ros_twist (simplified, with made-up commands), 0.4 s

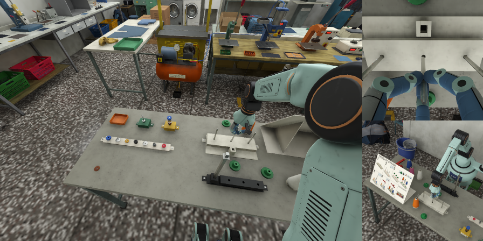R 499 0 925, 0 0 -100, 49 87 0, 3, tips 0 -8 146, 9 5 146, -9 5 146. Base. Camera 52 222 1483, 65 10 -76, 15 -99 0

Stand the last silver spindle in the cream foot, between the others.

twist: {linear: {x: 0.003, y: 0.001, z: -0.005}, angular: {x: 0.00, y: 0.00, z: 0.00}}
gripper: {position: 0.000}
thumb: {thumb_x: 0.000, thumb_y: 0.008, thumb_z: -0.008}
index: {index_x: -0.015, index_y: -0.007, index_z: -0.012}
middle: {middle_x: 0.016, middle_y: -0.007, middle_z: -0.013}
cmd_vel: {linear: {x: 0.000, y: 0.000}, angular: {z: 0.000}}
